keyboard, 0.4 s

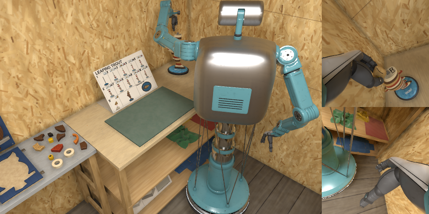R 641 1313 1250, -10 96 -26, -13 25 96, 96, tips 15 -12 123, 21 106 124, 4 106 125. L 67 735 1919, 8 100 -3, -28 -1 -96, 25, tips 15 -26 124, 21 -66 125, 4 -66 125. Base. Camera 1950, -3 61 79, 100 5 0

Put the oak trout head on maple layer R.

L> d4 f1 w15 q2 x15
